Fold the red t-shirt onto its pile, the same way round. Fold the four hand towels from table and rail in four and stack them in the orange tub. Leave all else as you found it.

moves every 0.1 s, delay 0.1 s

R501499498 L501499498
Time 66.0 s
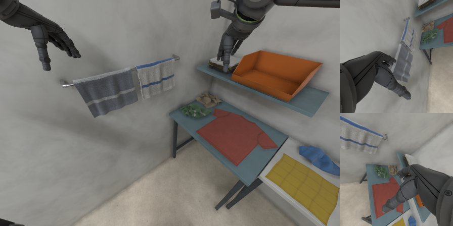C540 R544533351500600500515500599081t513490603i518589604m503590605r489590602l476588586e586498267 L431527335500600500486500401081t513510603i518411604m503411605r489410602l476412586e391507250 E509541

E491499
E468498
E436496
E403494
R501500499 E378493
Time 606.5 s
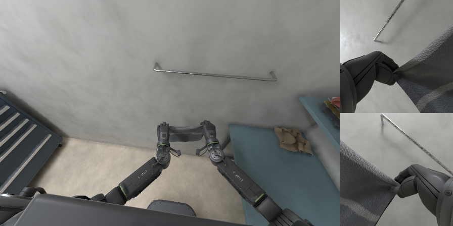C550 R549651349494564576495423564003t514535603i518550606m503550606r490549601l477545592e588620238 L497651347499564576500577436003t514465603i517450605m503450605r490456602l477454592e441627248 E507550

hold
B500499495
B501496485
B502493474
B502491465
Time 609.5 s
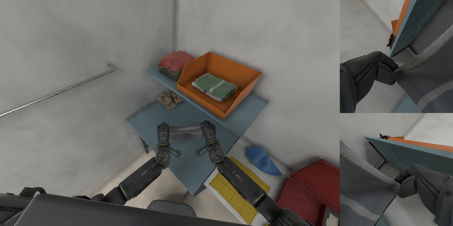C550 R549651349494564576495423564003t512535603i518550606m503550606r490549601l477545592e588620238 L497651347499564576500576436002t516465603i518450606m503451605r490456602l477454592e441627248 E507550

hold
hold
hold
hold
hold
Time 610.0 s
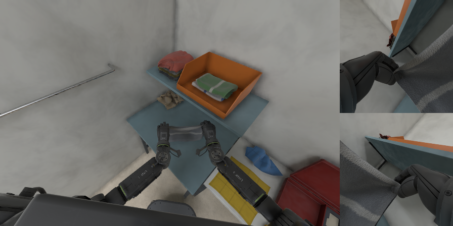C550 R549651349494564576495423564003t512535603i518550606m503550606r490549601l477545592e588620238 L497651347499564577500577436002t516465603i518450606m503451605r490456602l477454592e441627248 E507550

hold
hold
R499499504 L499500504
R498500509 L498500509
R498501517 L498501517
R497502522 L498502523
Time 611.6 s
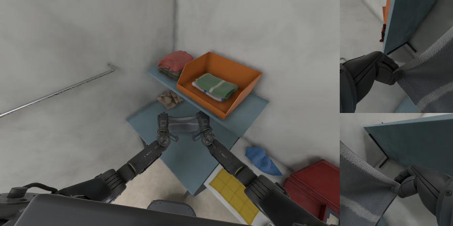C550 R547659373494564576495423564003t512535603i518550606m503550606r490549601l477545592e577616262 L495659371499564577500577436002t516465603i518450606m503451605r490456602l477454592e449623268 E507550

R500520486 L500521486
R501519480499500500500 L501520479499500500500
R501518476498499500500 L501519476498500500500
R501517475 L501517475
R501516475498500500500 L501517475498500500500
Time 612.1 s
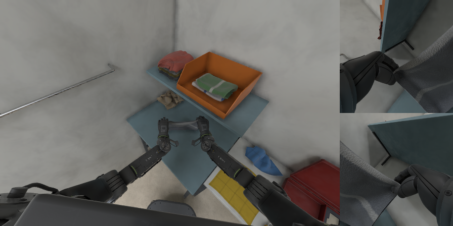C550 R547666367494565576495424565003t512534603i518550606m503550606r490549601l477545592e577617261 L495666365499565576500576435002t516465603i518450606m503451605r490456602l477454592e449624266 E507550

R501517474497500499500 L500517475498500500500
R500517474 L500517475497500500500
R500517475498500500500 L500517475
R501518476498500500500 L501518475498500500500
R501518476497500500500 L501518476498500500500
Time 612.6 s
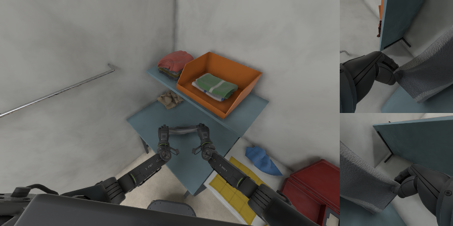C550 R548673358494567574495426567003t512534603i518550606m503550606r490549601l477545592e579619255 L496673355499568574500574432002t516465603i518450606m503451605r490456602l477454592e448626261 E507550

R501519476 L501519476498500500500
R500519476498500500500t502511496 L500519476497500500500
R500519476498500500500 L500519476
R500519476498500500500 L501519477498500500500
R500519477497500500500 L501520477498500500500
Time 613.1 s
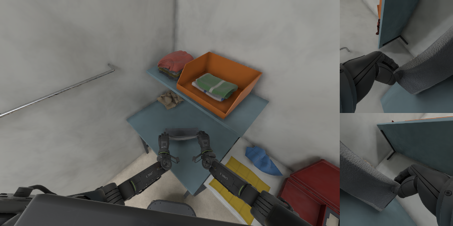C550 R548682347494570571495429570003t512534603i518550606m503550606r490549601l477545592e580621249 L496682345499570572501572430002t516466603i518450606m503451605r490456602l477454592e449627256 E507550

R501519478 L501520477497500500500
R501520477497500499500 L500520477
R500520477 L501520477497500499500
R500521478497500499500 L500521478497500500500
R500521479497500500500 L500521478497500500500
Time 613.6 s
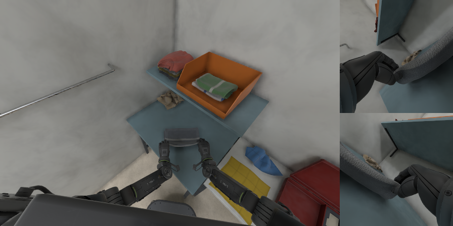C550 R549690339495572569494431572003t512534603i518550606m503550606r490549601l477545592e579622246 L497690336499572569501569428002t516466603i518451606m503452605r490456602l477454592e451627253 E507550

R500522478497500500500 L500521479497500500500
R500520478497500500500 L501520478496500500500
R501518476497500500500 L501518477
R501515476497500500500 L501516476497500500500
R501511478497500499500i500491497 L500512478497500500500
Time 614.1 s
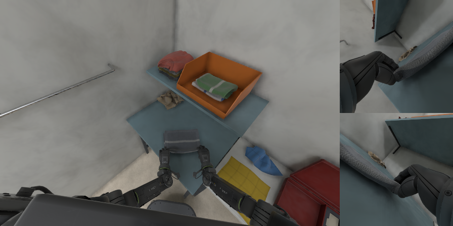C550 R549698330495575566494434575003t512534603i517550605m503550606r490549601l477545592e577623244 L497698328499575566501566425002t516466603i518451606m503452605r490456602l477454592e454627251 E507550

R501508481 L500508481
R500504487 L500504487
R499502493499500500500i499491497
hold
hold
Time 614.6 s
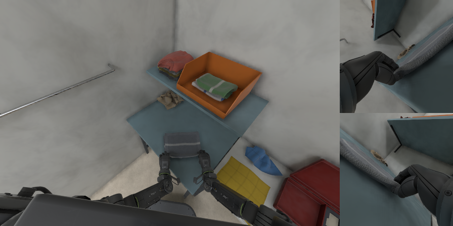C550 R549701325495577564494436576003t512534603i518550606m503550606r490549601l477545592e578623241 L497700323499577564501564423002t516466603i518451605m503452605r490456602l477454592e454628249 E507550

hold
R500499499
hold
R500499501t502508497i500493497m501496498r500501500l500502500 L499499500t498494498i499506498m500502499r500499500l500499500
R499498502t501500500i500498499m501499499r500502501l500506500 L499499502t497502500i500501499m500499500r500495500l500494500
R499497503t500493501i500502500m500502500r499504501l500508500 L500498503t497508502i500497500m500496501r500492500l500493500
R499497504t500493501r499503501 L500498504l500494500
R499497503t500490501i500505500m500506500r500505500l500507500 L500497503t497510501i500494500m500493500r500492500l500493500
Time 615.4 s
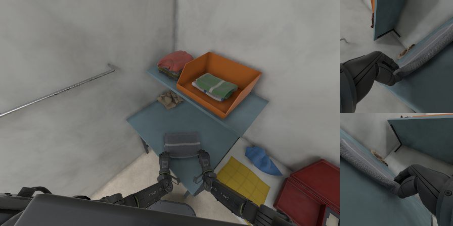C550 R549700326495577564494436577010t512529604i518551605m503551605r489552602l477552592e578623241 L497700324499577564501564423011t513472604i518449605m503449605r490449602l477448592e454628249 E507550

R499497503t500495501i500502500m500502500r500502500l500503500 L499497502t499504500i500498500m500497500r500497500l500496500
R499497502t500494500i500506500m500506500r500505500l500506500 L499497501t500505500i500495500m500495500r500494500l500493500
R500496501t500499500i500502500m500501500r500502500l500502500 L499497500t500501500i500498500m500499500r500498500l500497500
R500497499t500497500i500505500m500504500r500504500l500505500 L499497499t500504500i500496500m500497500r500496500l500496500
R500497496r500503500 L500497497m500498500
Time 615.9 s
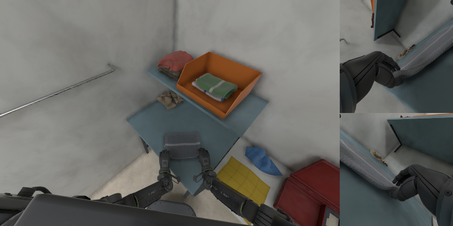C550 R549699327495577564494436577021t512522605i518556605m503556605r489556602l477558592e578623242 L497699325499577564501564423021t513477605i518444605m503444605r490443602l477441592e454628249 E507550

R500498491i500502500 L500498492t500502500l500498500
R500498486 L499498486
R501497480 L499498480
R502497477 L499498476
R501498477 L500498476
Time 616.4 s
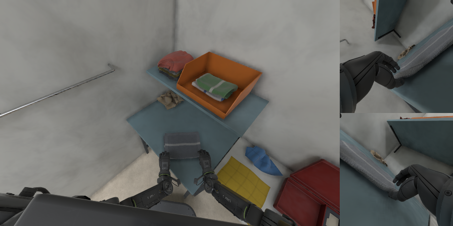C550 R550698322495577564494436577025t512521605i518559605m503558605r489559602l477561592e581623237 L497699319499577564501564423026t512480604i518442605m503442605r490441602l477439592e451628245 E507550

R501499480 L500499480
R500499486 L500499487
hold
hold
R500500499
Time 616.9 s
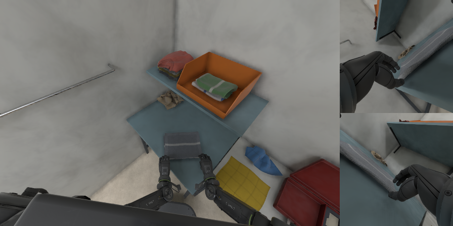C550 R550698317495577564494436577025t512521605i518558605m503558605r489559602l477561592e583622233 L497698315499577564501564423026t512480604i518442605m503442605r490441602l477439592e450628242 E507550

hold
hold
R500494498498500500500t501498500i500501500m500502500r500501500l500501500 L499494498498500500500t500502500i500498500m500498500r500498500l500498500
R500487497496500500500 L500487497496500500500
R500477496493501499500t500496500i500504500m500504500r500504500l500504500e515494476 L500478495493500499500t500504500i500496500m500496500r500496500l500496500
R499470495491500499500t500498500i500502500m500501500r500501500l500502500e516492470 L500470494490500499500t500502500i500498500m500498500r500498500l500498500
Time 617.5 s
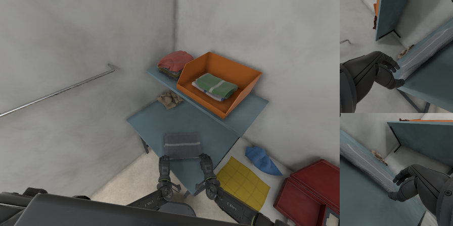C550 R550696316495579562494438578028t513519605i518559605m503560605r489560602l476561592e585622232 L497696314499578562501562422029t512481604i518440605m503440605r490440602l477438592e448628240 E507550

R500464494490500499500t500495500i500505500m500505500r500505500l500506500e516491468 L500464494489500499500t500505500i500495500m500495500r500495500l500495500
R500462494489500499500t500499500i500501500m500501500r500501500l500501500 L500462494489501500500t500502500i500498500m500498500r500498500l500498500
R499466495491499500500t500495500i500505500m500505500r500505500l500505500 L500467495491501500500t500505500i500496500m500496500r500496500l500496500
R498473496493499500500 L500474496492501500500r500497500
R498483497495499500500 L500483498e494498494
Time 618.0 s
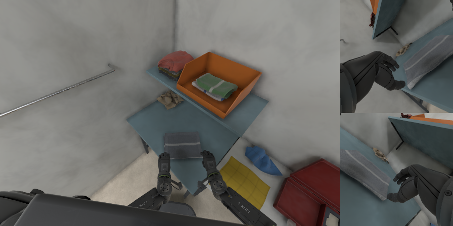C550 R550683314496587550494450586037t512515605i518564606m503565606r489565602l476567592e591618221 L498684312500587550501550413039t512486604i518435605m503435606r490435602l477433592e441627231 E507550

hold
hold
L499499499
hold
hold
B500500499
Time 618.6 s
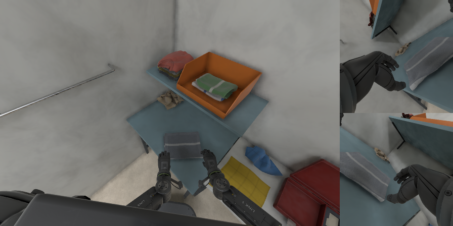C550 R550681314496588547493453588042t512512605i518567605m503567606r489567602l476569592e594617220 L498680311500588547500547412042t512488604i518434605m503434606r490433602l477432592e440626229 E507550

B500504493
B501511484
B503520472
B505528461
B506535451
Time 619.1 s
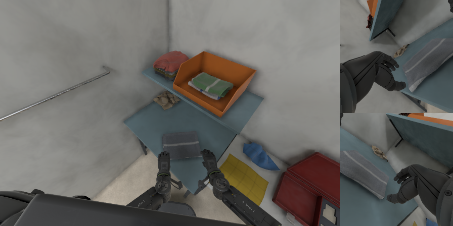C550 R549681314496588547493453588042t512512605i518567605m503567606r489567602l476569592e593617222 L497680311500588547500547412042t512488604i518434605m503434606r490433602l477432592e439626228 E507550

B506541443
B507546435
B509550430
L500500500 B510553426
B510554423
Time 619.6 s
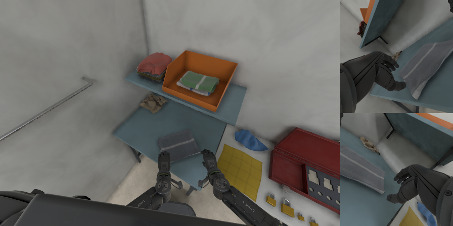C550 R550680314496588547493453588042t512512605i518567605m503567606r489567602l476569592e593617221 L498680312500588547500547412042t512488604i518434605m503434606r490433602l477432592e439626230 E507550

B510554422
B510553424
B509551428
B508548433
B508543439
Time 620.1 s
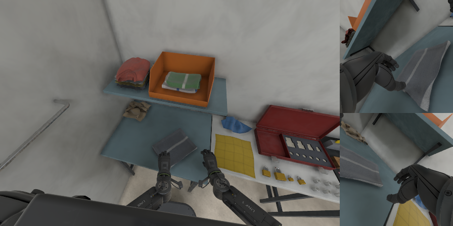C550 R550680314496588547493453588042t512512605i518567605m503567606r489567602l476569592e597617222 L498681311500588547501547412042t512488604i518434605m503434606r490433602l477432592e443626227 E507550

B507538447
B505531456
B503523467
B502515478
B501508489
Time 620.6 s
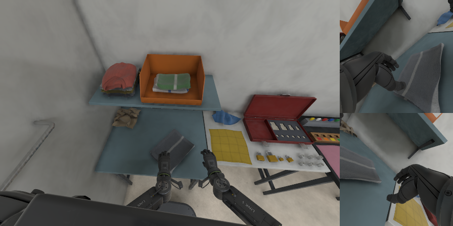C550 R551680313496588547493453588042t512512605i518567605m503567606r489567602l476569592e595617220 L499681311500588547501547412042t512488604i518434605m503434606r490433602l477432592e441626229 E507550

hold
hold
hold
hold
hold
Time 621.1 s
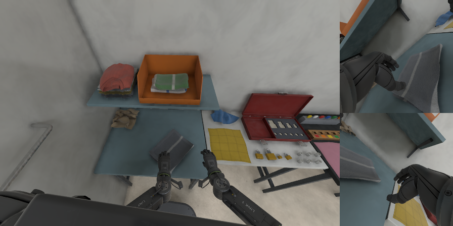C550 R550681314496588547493453588042t512512605i518567605m503567606r489567602l476569592e593617220 L498681311500588547500547412042t512488604i518434605m503434606r490433602l477432592e439626229 E507550

R498499500498501500500 L498499502497501500500
R498499501496501500500 L498498506494501500500i500499500m500499500l500499500e495501508
R497499502493502500500 L498496511490503501500e494501513
R495499503491503499500t500499500r500501500 L498495515486504501500r500499500e493501517
R493499504489504499500 L497495517483505501500
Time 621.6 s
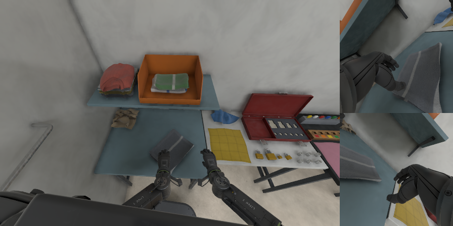C550 R550680314497590543495457590042t512512605i518567605m503567606r489567602l476569592e594617222 L498680313500591541499541409043t512488604i518433605m503433606r490433602l476431592e439627231 E507550

R491499504488504499500i500501500m500501500l501501500 L497495519482505501500t501501500
R490499504488504500500 L497496519482505501500
R490499503488503500500t500499500r500501500 L497496520482505501500i500499500m500499500l500499500
R489499503488503500500 L497497520482505501500
R489499504488503500500 L497498521482505501500r500499500
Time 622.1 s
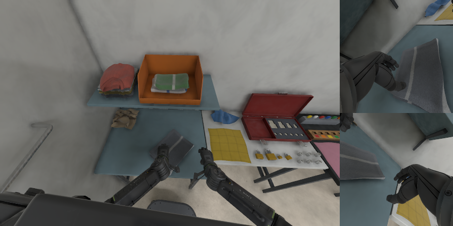C550 R546681315499596527500473596044t512511605i518567605m503568606r489568602l477570592e595617230 L496679321500599515491515401044t513489604i518432605m503432606r490432602l476430592e437627243 E507550

R488499504488504500500 L497499521482506501500
R488499504489505500500 L496498521483507501500
R486499504491506500500 L496498522488511501500
R486500503492507500500 L496499521493513501500
R489500502495506500500 L497500515496511501500
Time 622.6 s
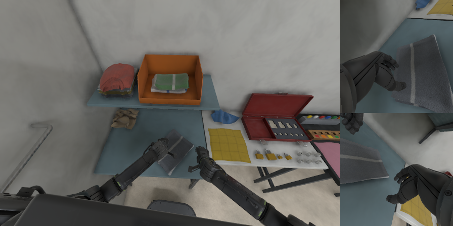C550 R541681317501599513507487599044t512511605i518567605m503568606r489568602l477570592e590619235 L495679329499600495479495402045t513489604i518432605m503432606r490431602l476430592e436625257 E507550

hold
hold
hold
hold
hold
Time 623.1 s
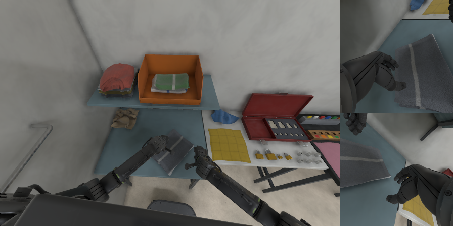C550 R540681317501599510510490599044t512511605i518567605m503568606r489568602l477570592e588620236 L495679331498600493474493404045t513489604i518432605m503432606r490431602l476430592e435624260 E507550

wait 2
R495502501499503500500 L499501507500506500500
R489504503497507501500 L498503515500512500500
R484506505495509501500 L496505522499516500500
R481506506495510501500 L495507525499518500500
R480507506495510501500 L495508524498519500500
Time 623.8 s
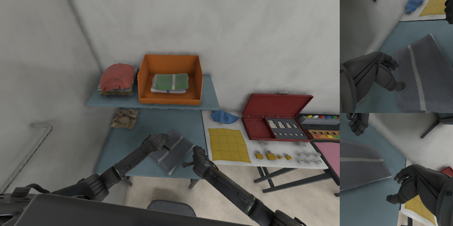C550 R537682318501600507517493598044t512511605i518567605m503568606r489568602l477570592e582622239 L494681336497600493462492408045t513489604i518432605m503432606r490431602l476430592e433622267 E507550

R480508505495511501500 L496509523499519500500
R480510505496511501500 L496510520500518500500
R480512505497512501500i500501500m500501500l500501500 L497512518501518499500t500501500
R480516505498513500500e467505513 L498517516502518497500
R481520505499513500500 L498522515503518496500
